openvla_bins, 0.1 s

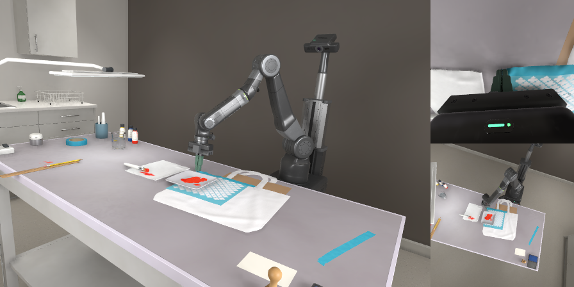R -79 116 1356, -12 98 15, 87 18 -45, 2. Camera 450, 7 -97 -23

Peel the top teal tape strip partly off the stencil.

129 125 127 128 128 128 0
